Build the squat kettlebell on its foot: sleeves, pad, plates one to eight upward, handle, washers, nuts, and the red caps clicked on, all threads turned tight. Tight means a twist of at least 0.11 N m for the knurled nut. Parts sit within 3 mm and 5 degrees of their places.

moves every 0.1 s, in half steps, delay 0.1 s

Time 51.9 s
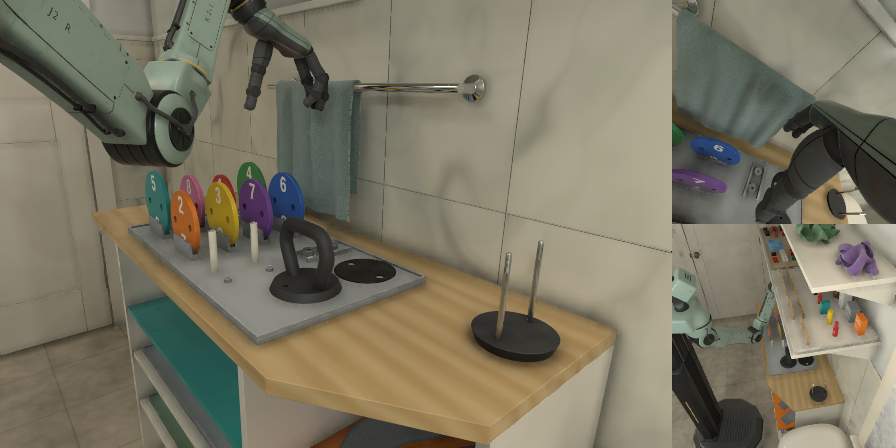C517 R475508480500600500588500547115t519487648i530625649m507626650r480570632e437514406

Rr503490466
hold
Rr500499494
R500510500502498499500t500503501i500495501m500497500
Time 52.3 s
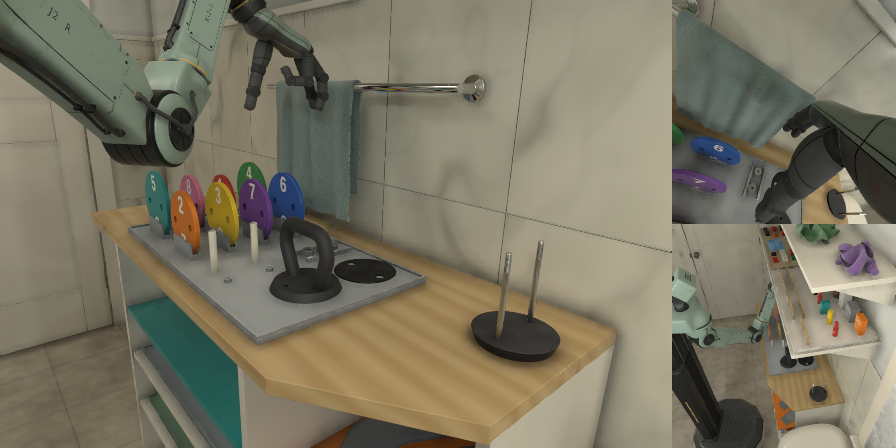C517 R475508480500600500588500547115t519487647i530625649m508626650r487548584e437514406

R497538500505494493500t500506501i500491501m500494500
R492570494508492491500t500509501i500489500m500491500
R482594482509488489500t500510500i500490500m500490500
R473604465507486489500t500510500i500490500m500489500
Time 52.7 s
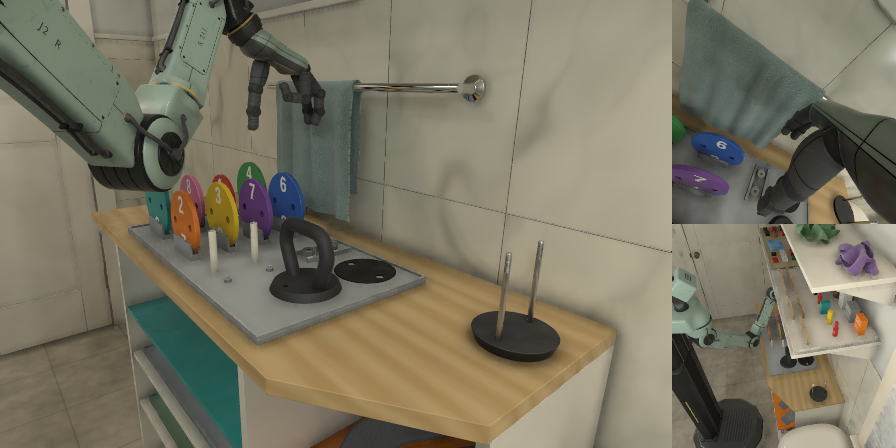C517 R474518479505600505586493551102t520495649i530614650m508618650r487548580e435522400

R462606446503486495500t500510500i500490500m500489500
R454602437500486497500t500511500i500489500m500489500
R455600436499486498500t500511500i500489500m500489500
R460594442498488501500t500511500i500489500m500489500
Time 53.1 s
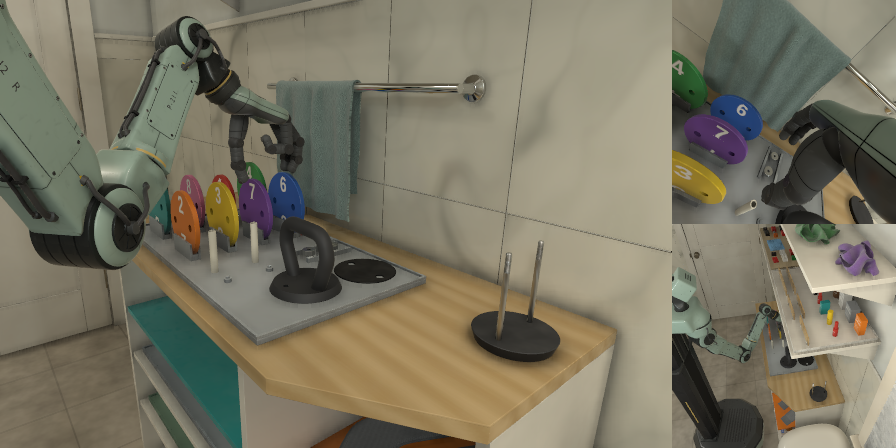C517 R465541468509599508579488560076t520508649i530601650m508604650r487548580e428540379

R473582460498492501500t500511500i500489500m500489500
R486562478t500510500i500489500m500489500
R493532492t500509500i500489500m500489500
R499508498t500509500i500495500m500489500
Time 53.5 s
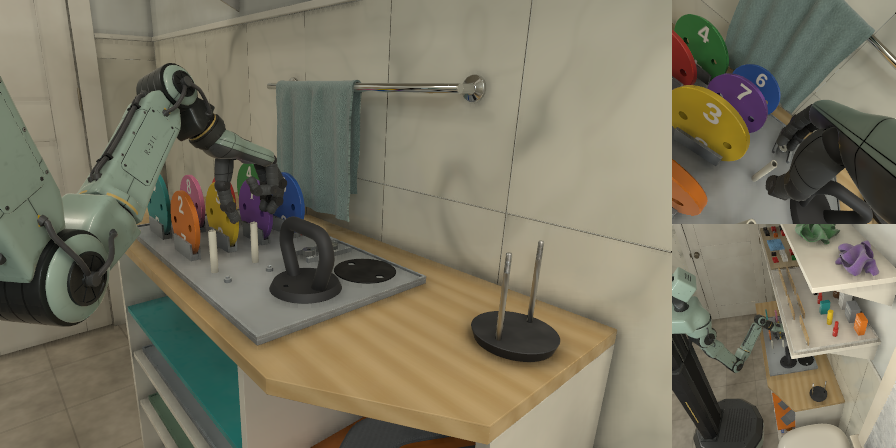C517 R460557460509599507576489564049t520521649i530587650m508590650r487548580e424549361

Rt500510500i500495500m500495500
Rt500503500m500495500
R500500500t500503500
Rt500502499i500498499
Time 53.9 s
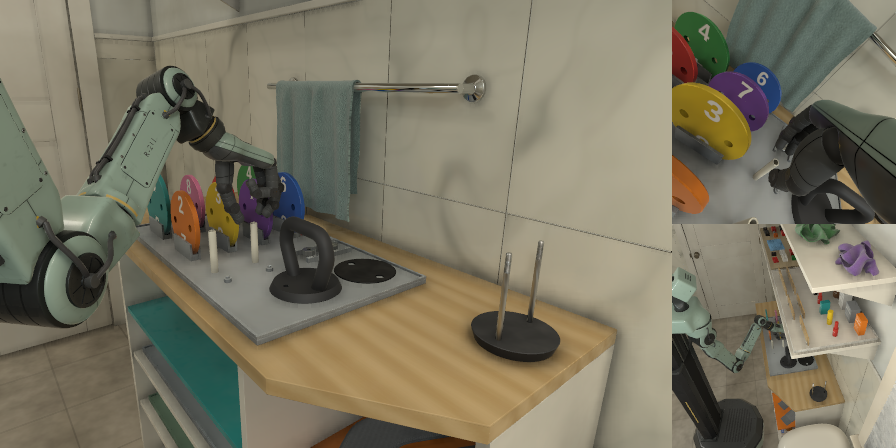C517 R460558460508599507576489564033t520529649i530581650m508582650r487548580e424549360

R501510502t500502500i500497500m500498500
R503524500t500504500i501495500m500495500
R503532500m500495500
R503534500t500505500i500495500m500495500
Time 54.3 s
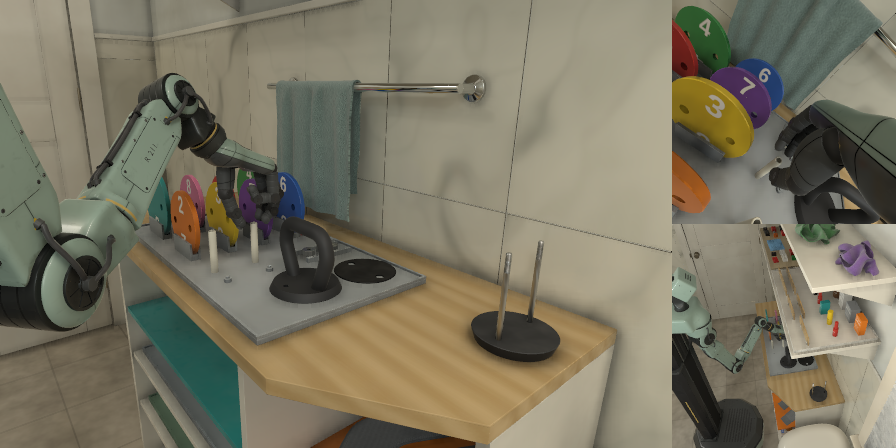C517 R460561460508599507576489564026t520532649i531577650m508577650r487548580e424549359

R502522499t500505500i500495500m500495500
R502508499i500495500m500495500
Rt500504500i500495500m500495500
R500500500t500504500i500495500m500495500
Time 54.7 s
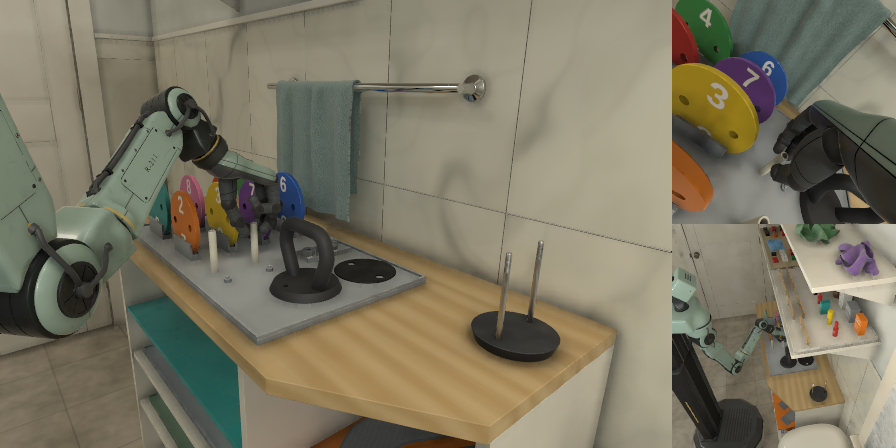C517 R461565460508599507576489564013t520538649i531570650m508571650r487548580e423550357

Rt500505500i500494500m500495500
Rt499505500i500494500m500494500
Rt500505500i500495500m500494500
Rt500503499i499498499m500499499
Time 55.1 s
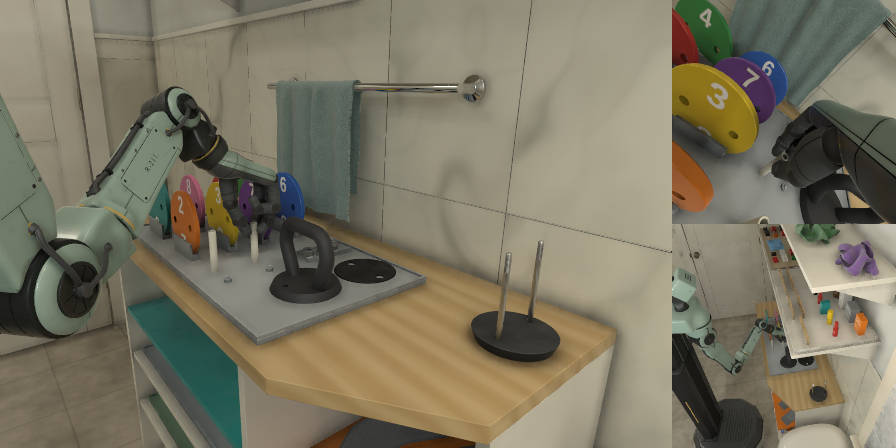C517 R461565460508599507576489564005t519541649i531565651m508565651r487548580e423550357

R500484500t501507497i498497498m500499498r500500497
R500462500t501508497r500500496
R510440497m500498498
R526428491i499496498r500500496
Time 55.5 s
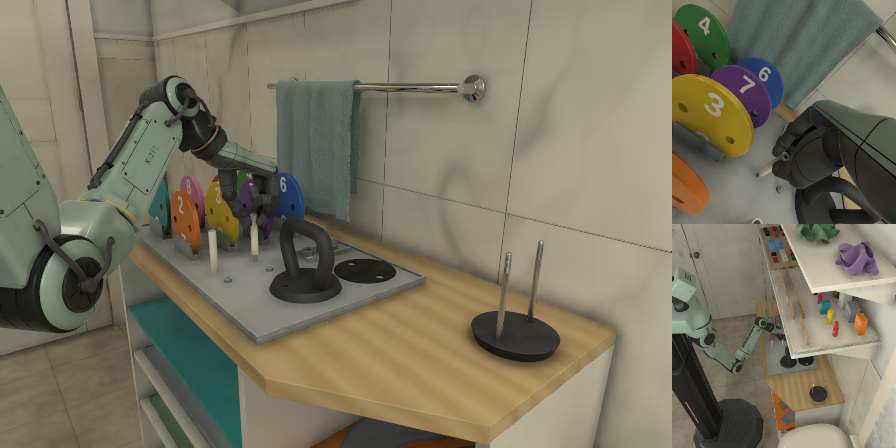C517 R462557460508599507576489564004t519542648i530566650m508566649r487548576e424549360

R556420479t501507498i499495498m500497498
R585416464t501508498r500500497
R603422454t501509497i499495498r500501497
R612428449r500501497
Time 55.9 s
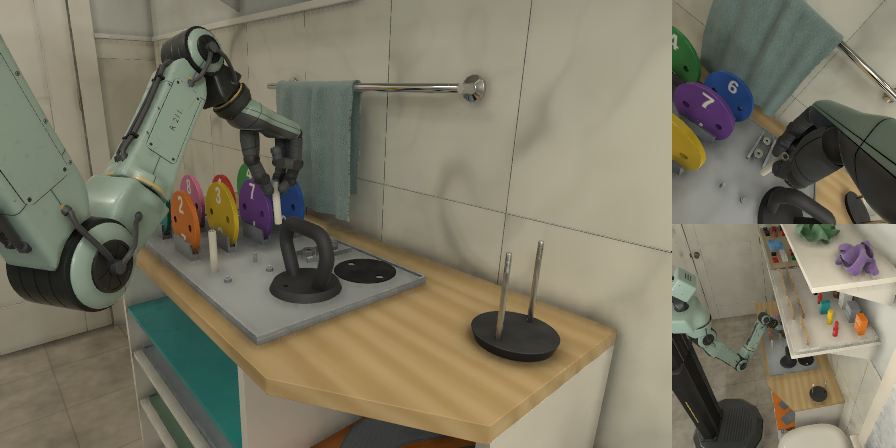C517 R478540452508599508576489564004t519543648i531566650m508565649r487548572e433546367

R615438444m499497499r500501497
R615446441r500501497
R616454435
R617462431
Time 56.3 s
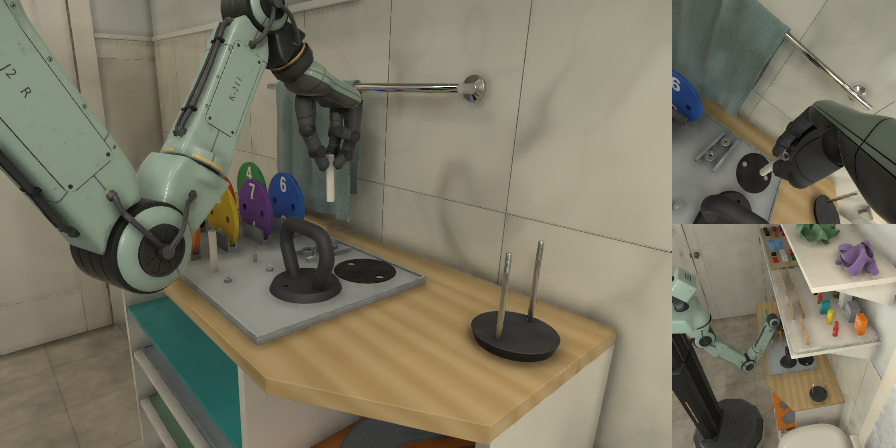C517 R501528441508599508576489564003t519543648i531566650m508565649r487550569e444542369

R618472428497502500500t502508498i499494498r499502499
R618482428
R616490427
R618496425
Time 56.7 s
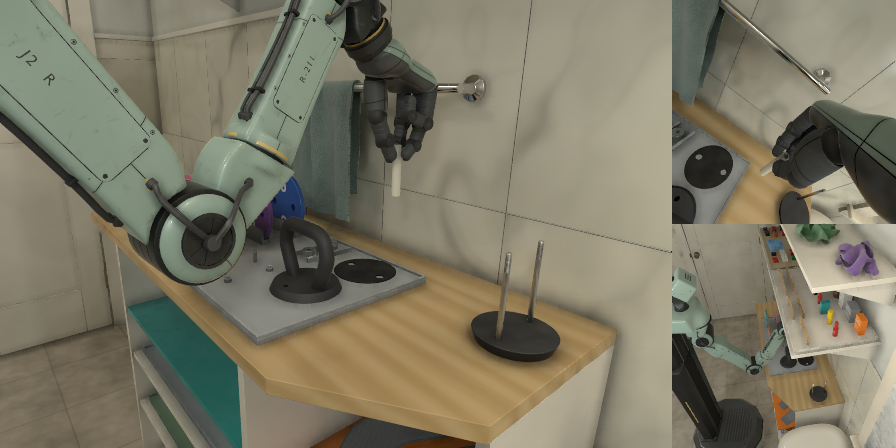C517 R527523425508600506576490564003t520543648i531565650m508565649r486552568e461537365

R619502424
R619506424
R618510428
R616514429502500496500
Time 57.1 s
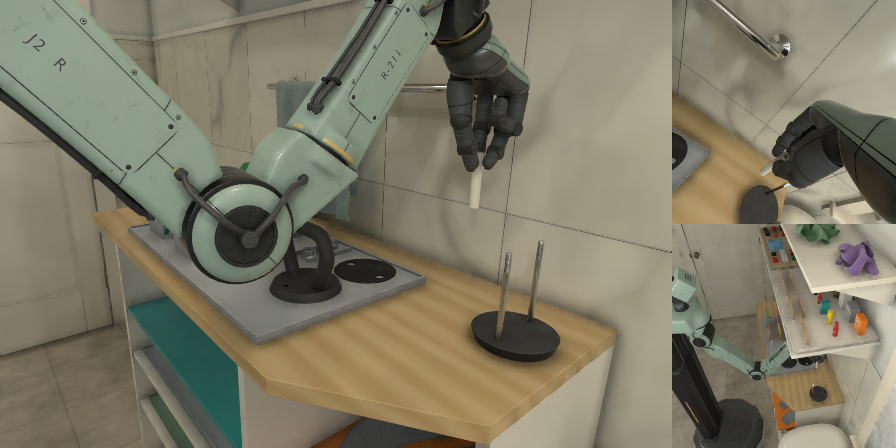C517 R554524408507600506576490564003t520543648i531565650m508565649r486552568e475532356

R597524441
R569532457
R536526477
R512512495
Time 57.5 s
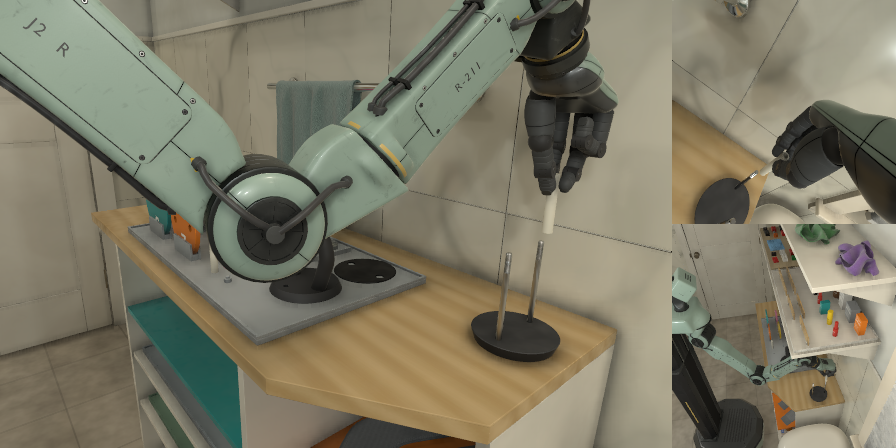C517 R573529396508599507576490564003t520543648i531565650m508565649r486552568e484528348

hold
hold
R494502505
R491506511
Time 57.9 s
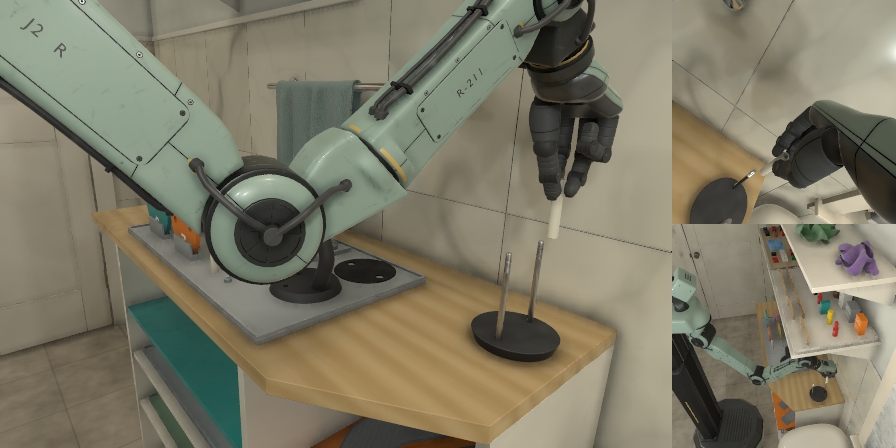C517 R573530396509599507576489564003t520543648i531565650m508565649r486552568e484529348

R488508513
R488506513
R494506508
R498506501501500502500
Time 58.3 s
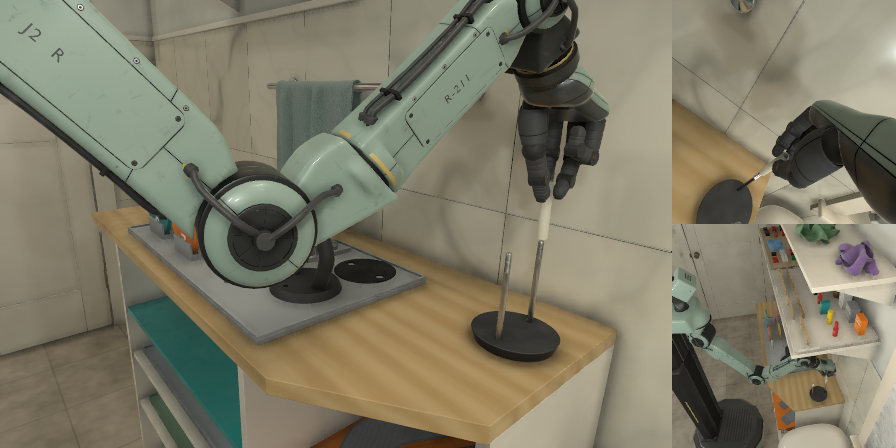C517 R571532399509599507576489564003t520543648i531565650m508565649r486552568e481530349

R500508500
R500510500
R500510500
hold
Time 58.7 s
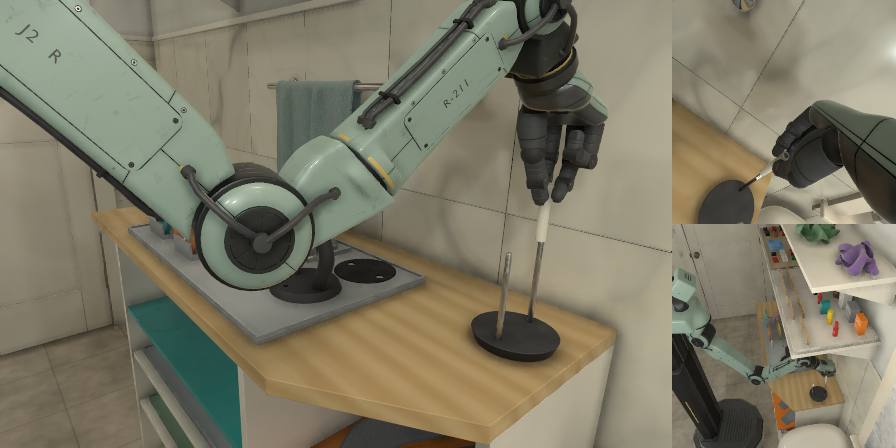C517 R571533399509599508576488564003t520543648i531565650m508565649r486552568e481530349

hold
R500500500
R499494498
R502498499
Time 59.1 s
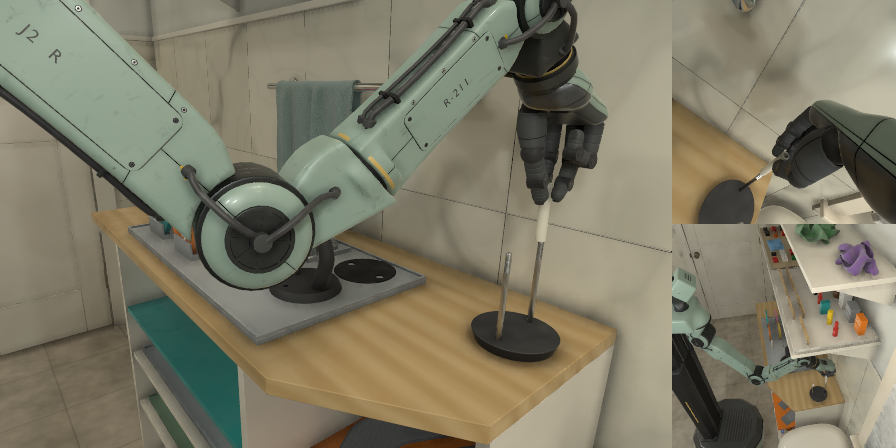C517 R571532399508599507576489564003t520543648i531565650m508565649r486552568e481530349

R502504499
R500508497
R499506498
R500508500
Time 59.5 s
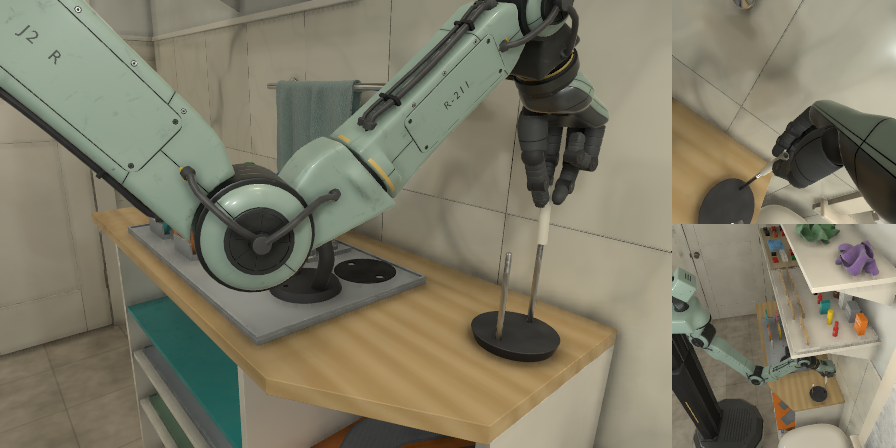C517 R571533398508599507576489564003t520543648i531565650m508565649r486552568e481531348

R500510500
R500508500
hold
hold
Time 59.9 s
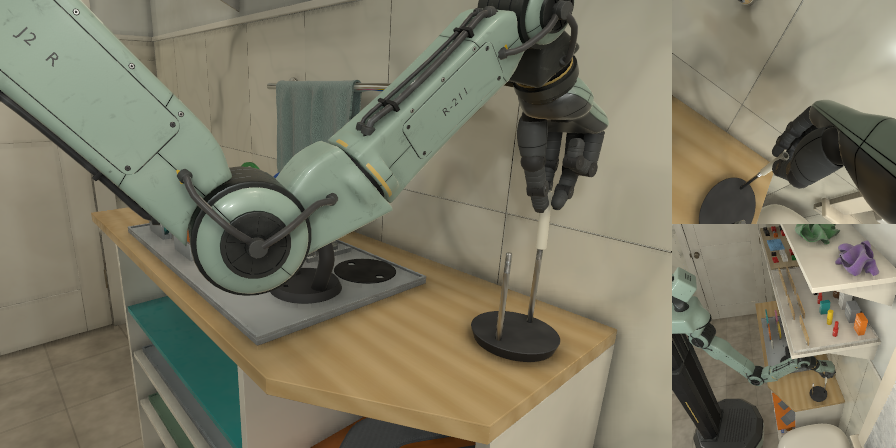C517 R571535398508599507576489564003t520543648i531565650m508565649r486552568e480531348

hold
R501528502t501508498m500498500
R504558502
R501576502
R500584500i498493498m500497499
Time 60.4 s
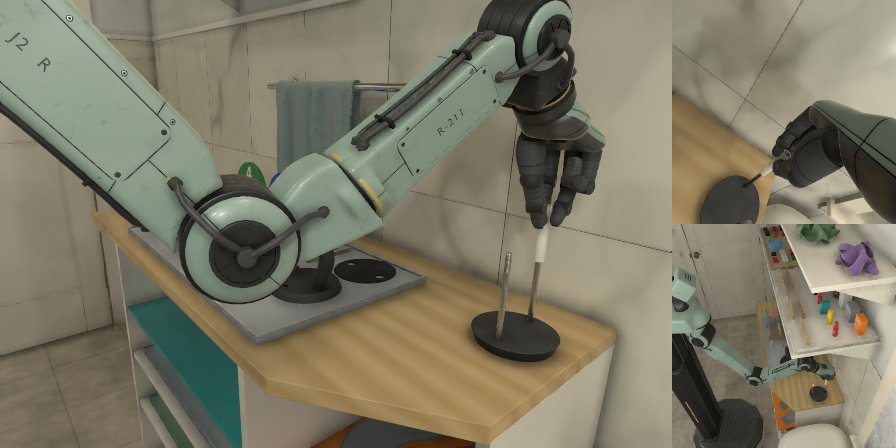C517 R571545399508599507576489564002t519544648i531565650m508566650r486552568e477534347

R500582500
R500574500
R500558500
R500540500
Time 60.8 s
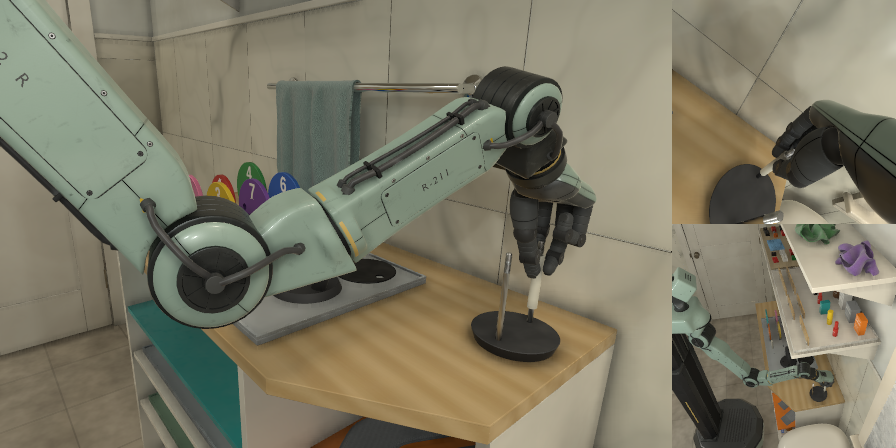C517 R571562399508599507576489564002t519544648i531564650m508565650r486552568e471538345

R500518500
hold
R500500500
hold
Rt502507498i499496498
R500502500t501502500i500499500m500499500
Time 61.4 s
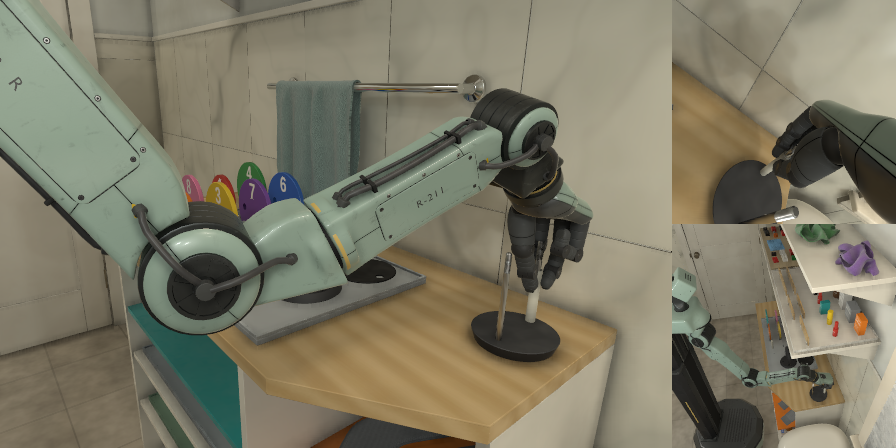C517 R572564399508599507576489564002t519543648i531564650m508565650r486552568e470539345

R500498500t500499500i500501500m500501500
R500470500
R500436500t500499500i500501500m500501500
R498414501t500499500m500501500
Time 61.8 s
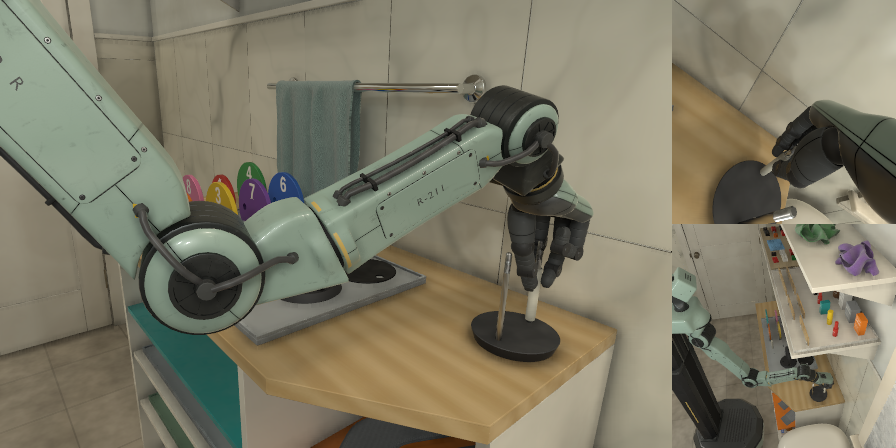C517 R572559399509599507576489564005t519542648i531566650m508566650r486552568e472538345

R490408503500498500500t500497500i500503500m500504500
R450422519t500493500i500510500m500510500r500499503
R409444536498496501500t500490500i500513500m500514499r500499506
R382468546498494501500i500511500m500511497r500499506
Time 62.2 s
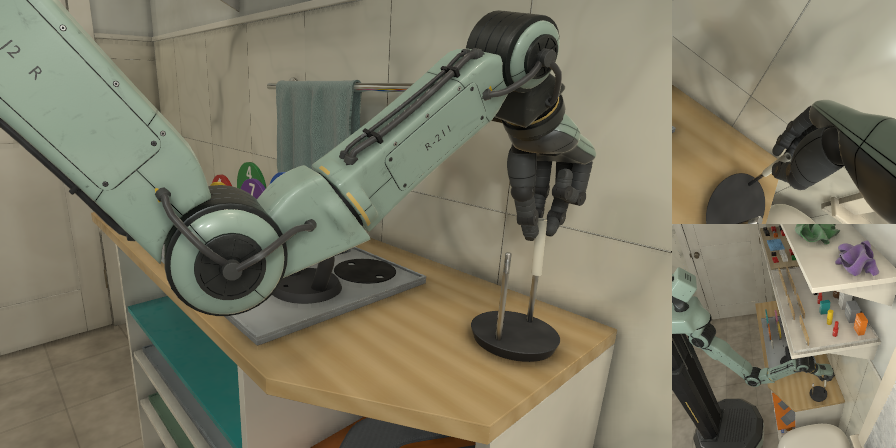C517 R567543400509599508576488564014t519539648i531569650m508574652r486552568e474536347

R376480549m501506498r500499506
R376492549498496501500t501499500m501500500r501499505
R376498549500494503500t501501500m500497501r501498505
R373502548500494503500m500497501
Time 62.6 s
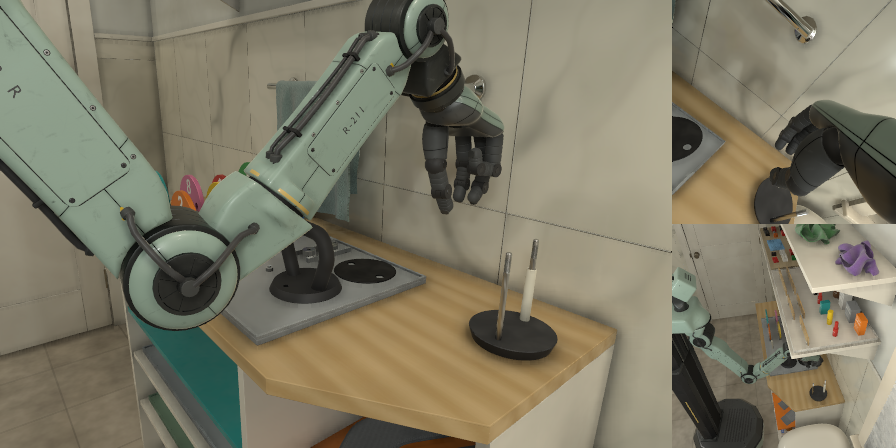C517 R540538411510599508573488567032t519531648i531580650m508583649r486550576e461542351

R371506550500494503500r500499502
R373510548500494503500
R376512549500494503500
R376514549500494503500
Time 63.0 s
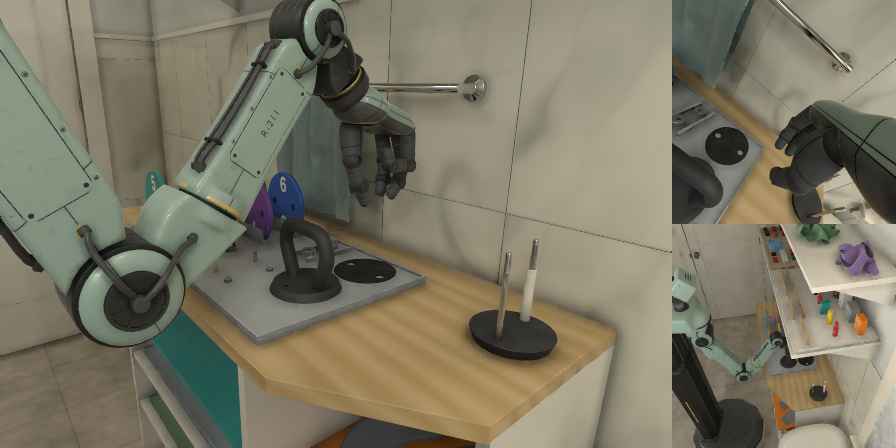C517 R509539423509599508570488570029t520532648i531580650m508581650r487548580e443549352

R374518547498494501500
R374522547498494501500
R374524547501494502500
R376528546501494502500
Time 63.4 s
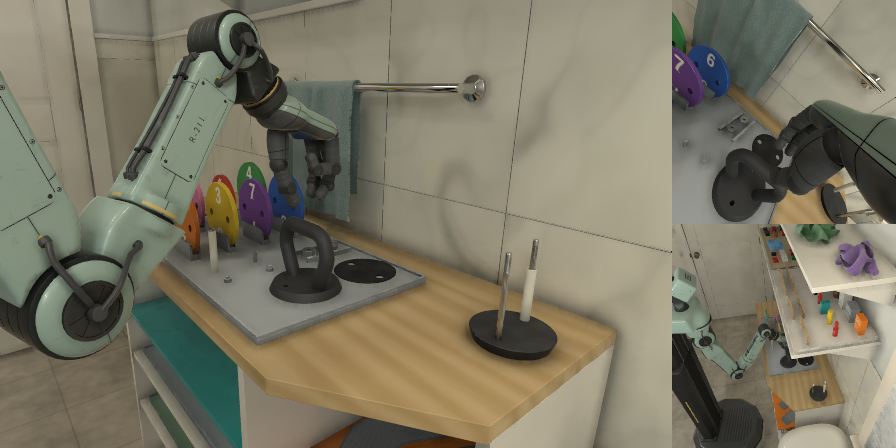C517 R484542432509599508568488572029t520532648i531580650m508581650r487548580e433551351

R377532545500494503500
R382538543500494503500
R390544541501494502500
R415548530
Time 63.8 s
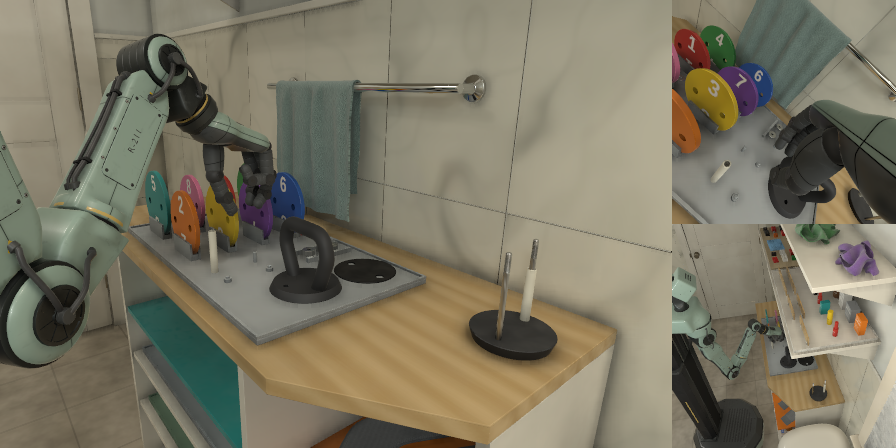C517 R457549442508599508565488575029t520532648i531580650m508581650r487548580e423553349

R445546518
R474528509501498502500
hold
hold
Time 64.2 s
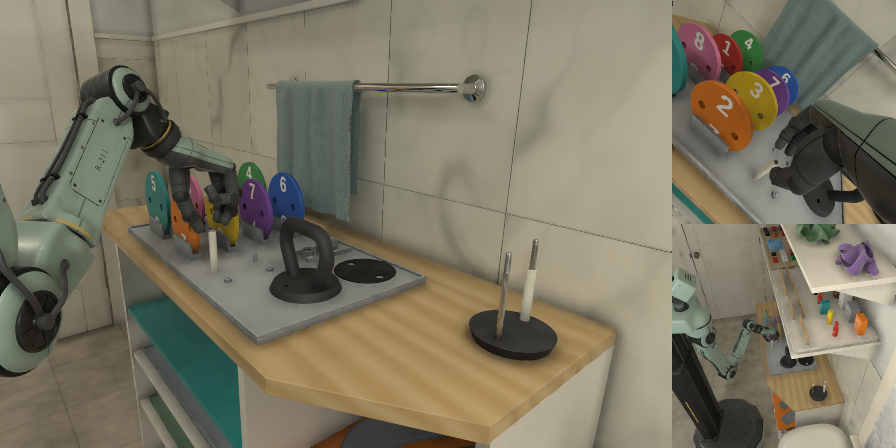C517 R443558447508599509564488576029t520532648i531580650m508580650r487548580e419553345

hold
R500500500
hold
R500508500t500502500i500496500m500496500
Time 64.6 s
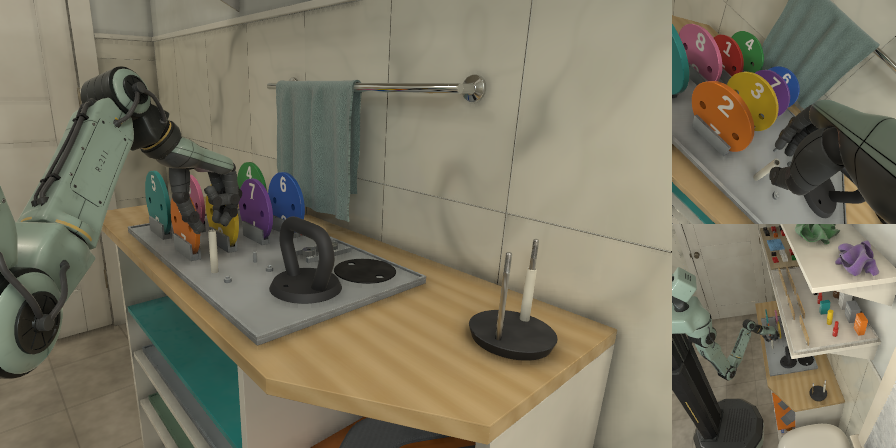C517 R443558447508599509564488576029t520532648i531580650m508580650r487548580e419553345

R503520500498500501500t500504500i500494500m500495500
R503530500i500494500m500495500
R503532500t500504500i500494500m500495500
R502524499t500503500i500494500m500495500
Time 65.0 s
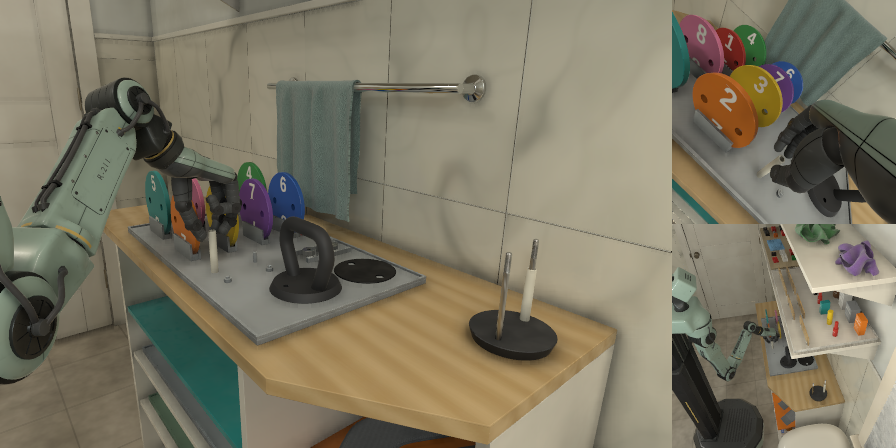C517 R444564447507599508564489576019t520536648i531574650m508575650r487548580e419554342

R502512499t500503500i500494500m500495500
Rt500504500i500494500m500495500
Ri500494500m500495500
Rt499504501i500494500m500495500
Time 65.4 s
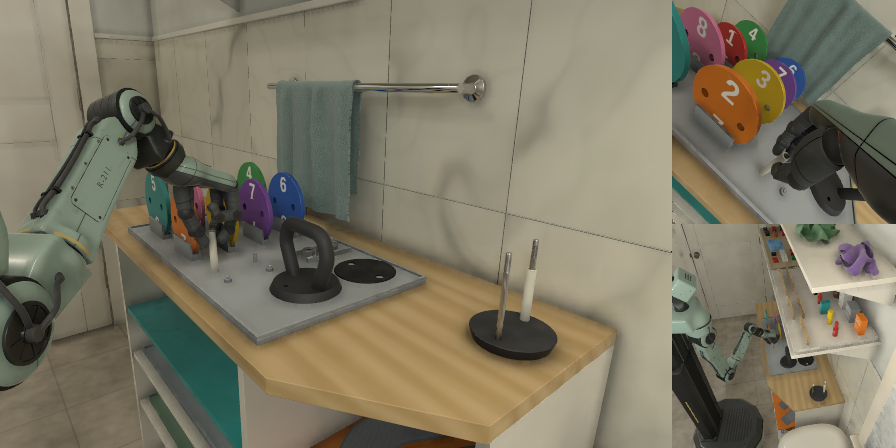C517 R444566447507599508564489576009t520540648i531567650m508569650r487548580e419554341

Rt499504500m500494500
Rt500501499m500499499
Rt501505498i499497498m500498498r500500499
R500488500t501509497i498495498m499497498r500500496
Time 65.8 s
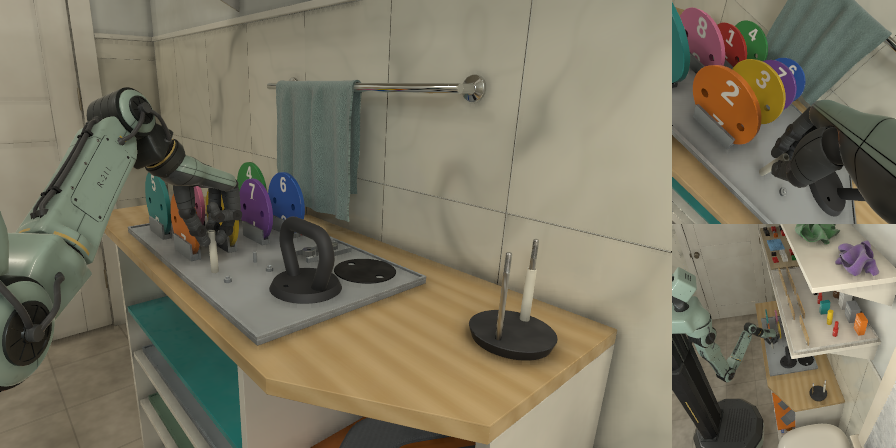C517 R444565447507599508564489576005t520541649i531563651m508566650r487548580e419554341

R500466500t501508498i499497499
R506444495r500500496
R518428490500502500500i499496498r500500497
R541418480502504499500t501508498i499495498m500496498r500500497
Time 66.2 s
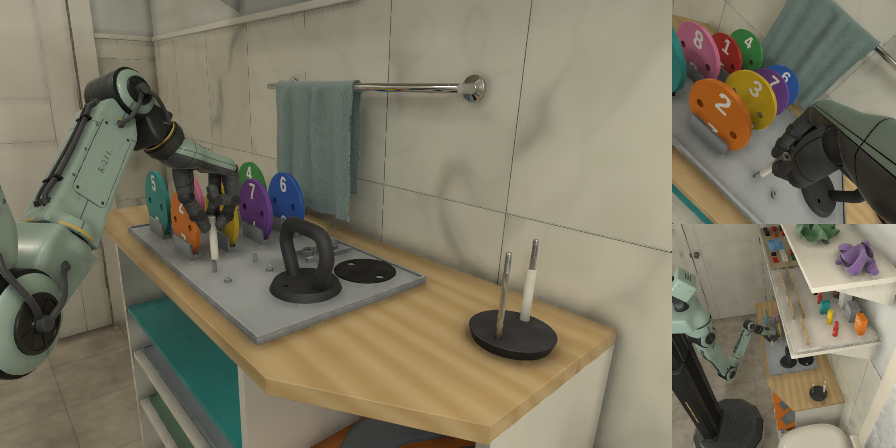C517 R445556446507599509564489576003t520542648i531563651m508566650r487548575e420553345

R571412466503506497500r500500497
R594416453503508497500t501510497i499495498r500501497
R607426450503508497500m500496498r500501497
R616440448503510497500r500501497
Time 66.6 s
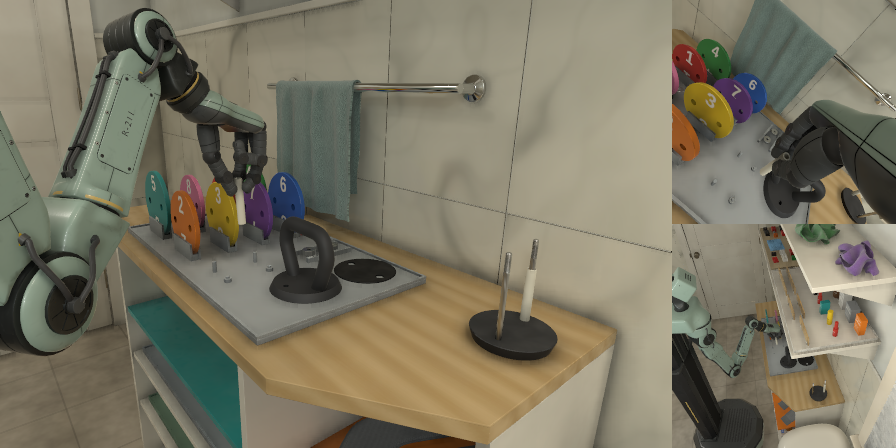C517 R465536437509599512568485572002t520543648i531563650m508565650r487549571e427551354

R622452448502510496500
R623464450502510496500r500501498
R623474450502512496500
R623480447500512497500
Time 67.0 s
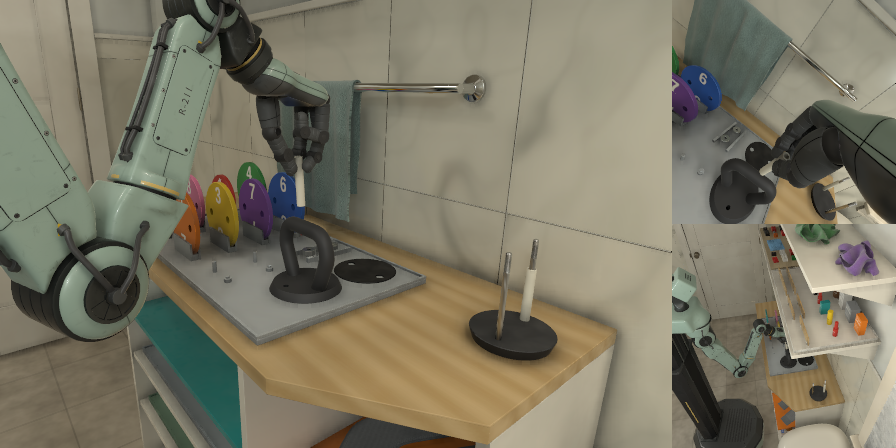C517 R489528427511599513572483567002t520543648i531563650m508565650r487550568e436549356

R623482444499512498500r500502499
R624484439497512500500
R624486436497512500500
R621490433497512500500
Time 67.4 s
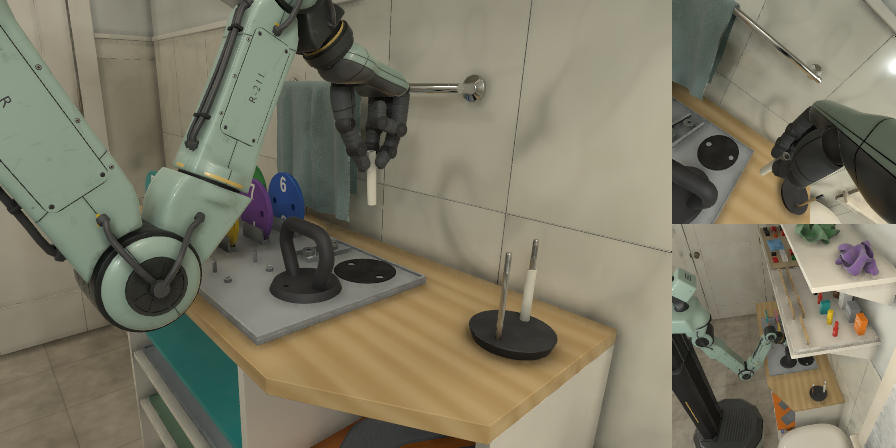C517 R516524414512599511578484561002t520543648i531563650m508565650r487552567e451545356

R619496430497512503500
R618502428497512503500
R616512427496512501500
R601524434497510500500
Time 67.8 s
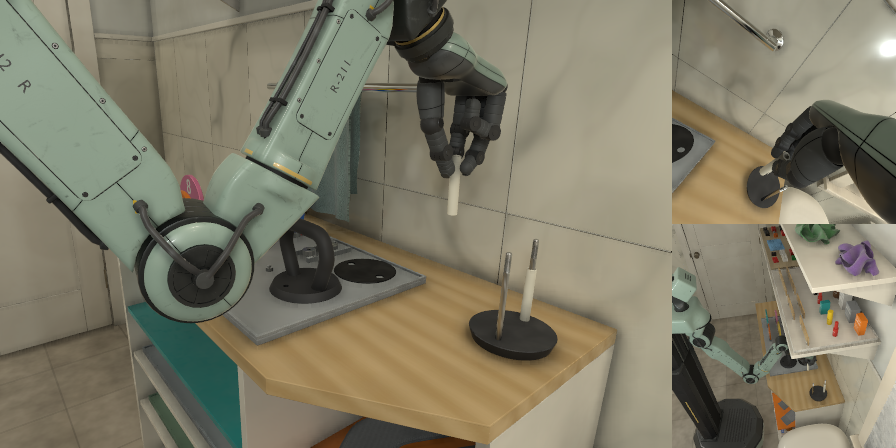C517 R543524398510599508583487554002t520543648i531563650m508565650r487552567e466540351

R573534450498508501500
R543532471500506500500
R518518490
hold
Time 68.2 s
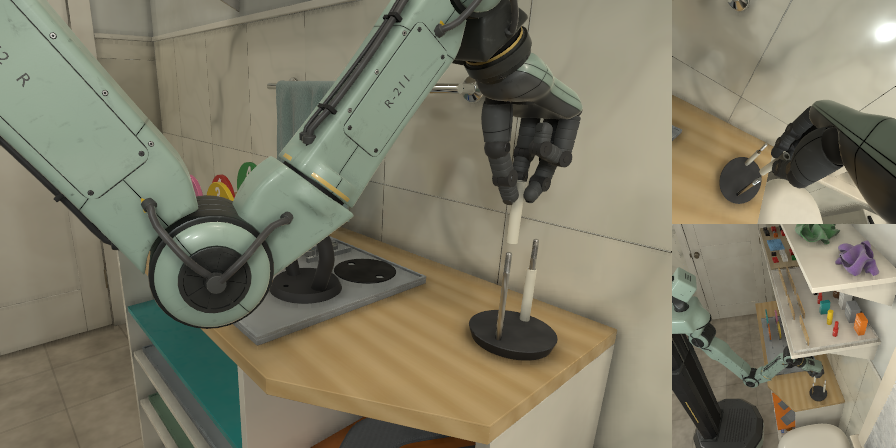C517 R557530388509599506586489550002t520543648i531563650m508565650r487552567e472538345

hold
R498500501
R497502497
R489508491
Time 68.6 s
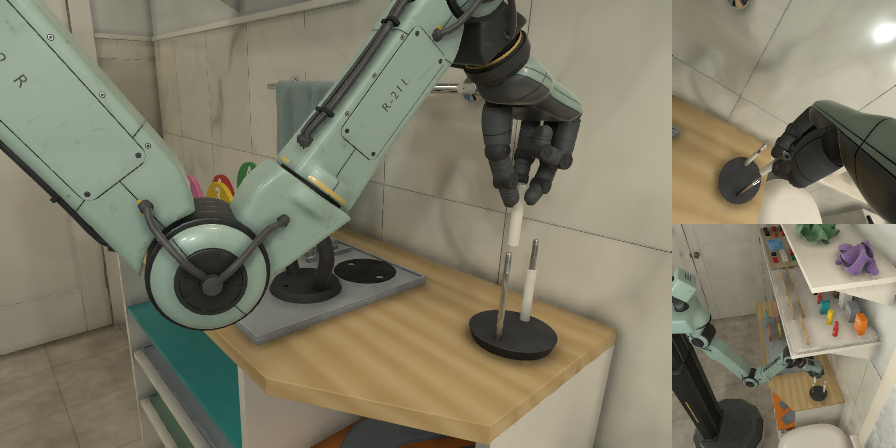C517 R557531388510599506586489550002t520543648i531563650m508565650r487552567e472538345

R487510490
R492506494
R499506498
R501510502
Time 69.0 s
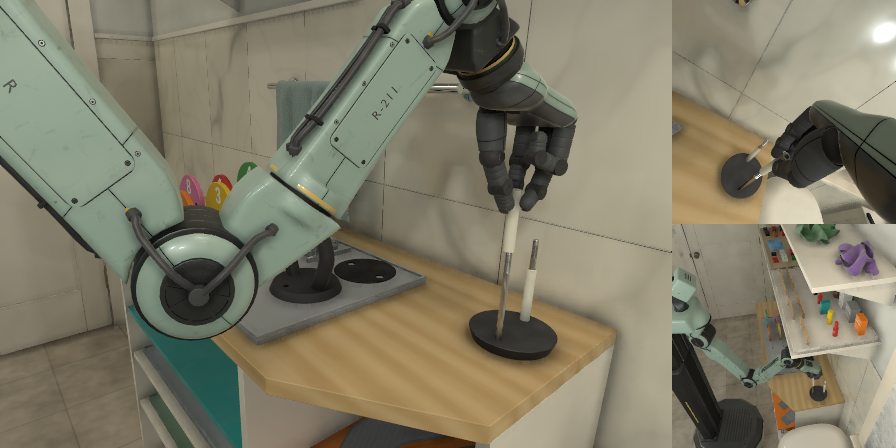C517 R555532386510599506586488550002t520543648i531563650m508565650r487552567e469540344

R500510500
hold
R500502500
hold
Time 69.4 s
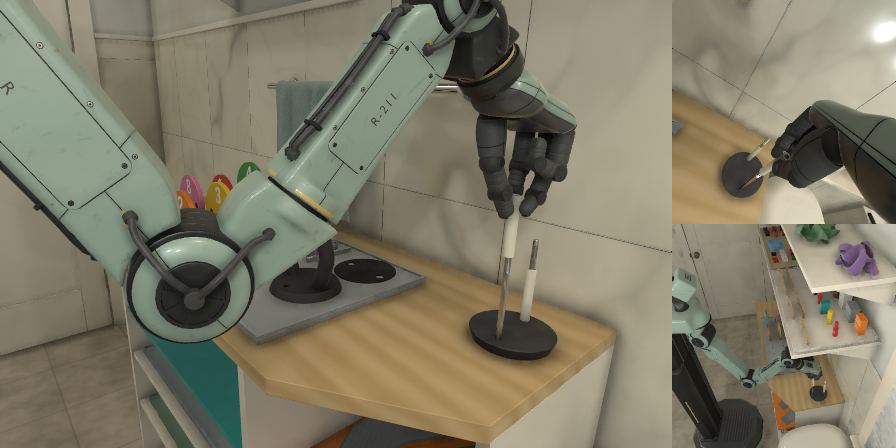C517 R555534386510599506586489550002t520543648i531563650m508565650r487552567e468540344

hold
R501530502
R501560502
R500578503
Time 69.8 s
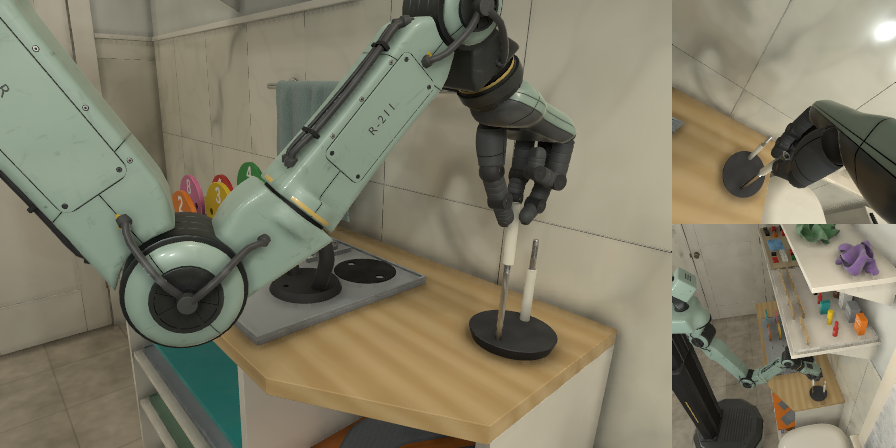C517 R556538386509599506586489550002t520543648i531563650m508565650r487552567e467541343

R500582503
R500584500
R500578500
R500562500
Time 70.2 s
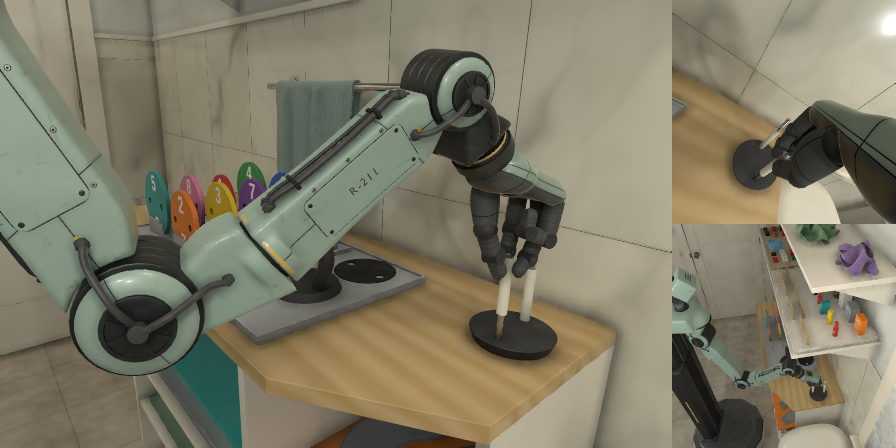C517 R556558387509599506586489550002t520543648i531563650m508565650r487552567e456547340

R500542500
R500522500
hold
hold
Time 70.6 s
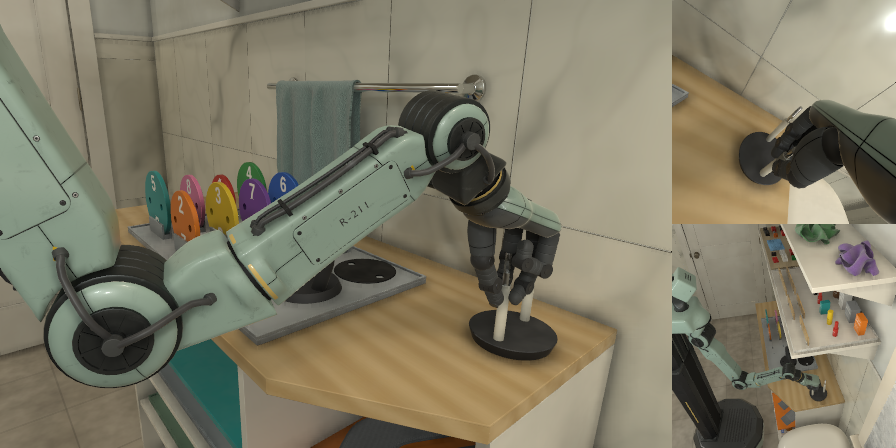C517 R556564387510599506586489550002t520543648i531563650m508565649r487552567e454548339

Rt500505499i499497499m500498499
Rt500499500i500499500m500499500
Ri500501500m500501500
Rt500499500
Ri500501500m500501500
Rt500499500i500502500m500502500
Rt500495500i500506500m500506500r500500501
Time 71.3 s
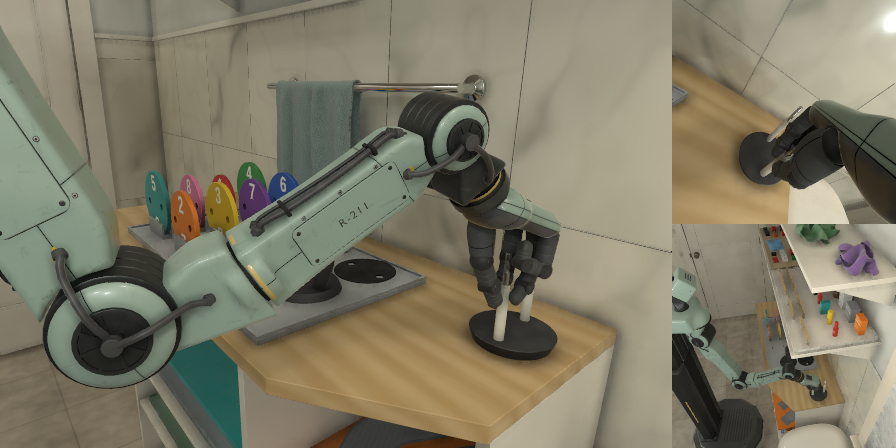C517 R556564387510599506586489550005t520541648i532564650m508567650r487552567e454548339

Rt500490500i501514499m500512500r500498505
Rt500489500i499516500m500513500r500498506
Rr500499506
Rt500497500i499505500r500499506
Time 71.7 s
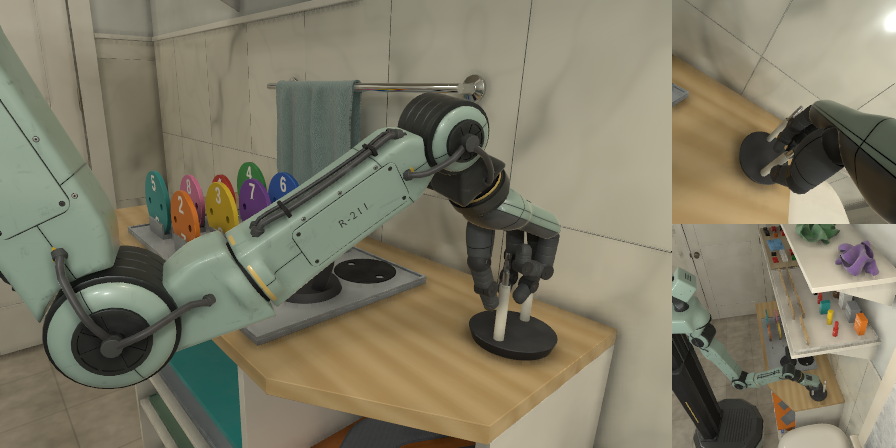C517 R556564387510599506586489550025t519532649i532576649m508578650r487550571e454548339

Rt500501500i500501500m500501500r500499506
R500488500r500498505
R500470500
R500450500
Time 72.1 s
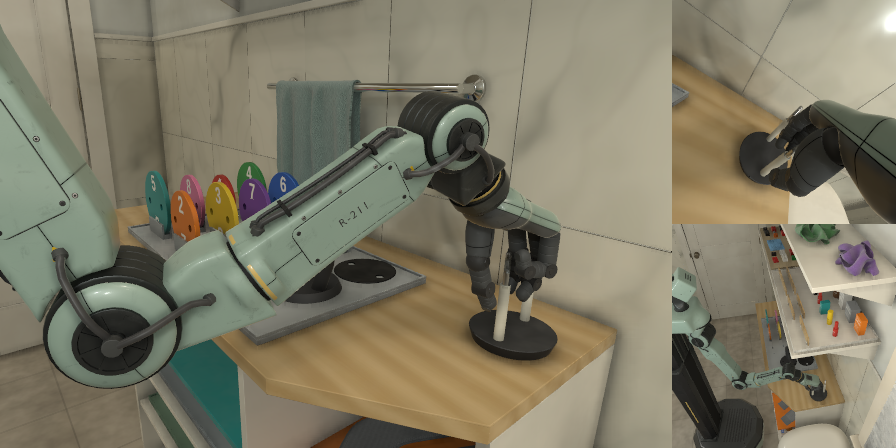C517 R556562387510599506586488550032t519531649i531581650m508582650r487549579e455548339

R500436500
R500434500
R500444500498500501500
R500462500
